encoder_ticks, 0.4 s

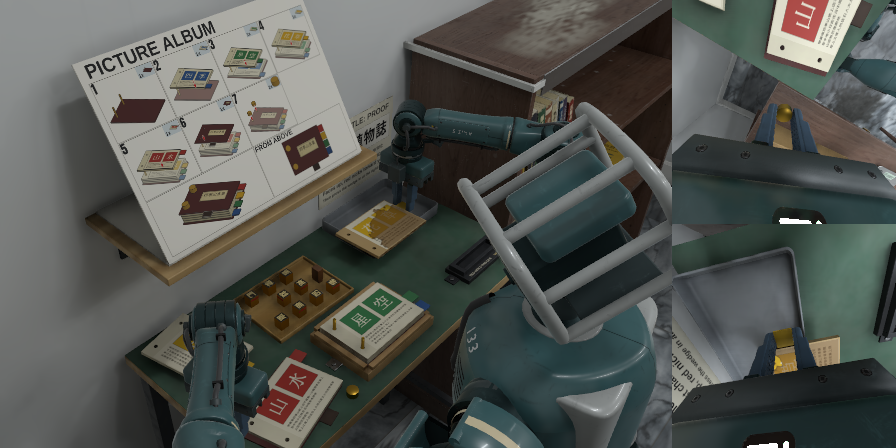R joints 107 66 -104 85 -83 92 -64, 478 -430 68, 0 1 -100, -99 14 1, 24. L joints 133 54 -126 115 112 -82 149, 398 252 106, -1 0 -100, -99 -14 1, 21. Torso joints 254. Base. Camera -75 708 970, 43 -67 -61, -84 -54 0
3261,2804,863,3015,1107,3091,1320,24,3562,2665,611,3358,3324,1119,3745,21,254,0,0,2048

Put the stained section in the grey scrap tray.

3225,2739,847,2777,1111,3067,1165,0,3561,2666,610,3360,3323,1121,3746,0,256,0,0,2048
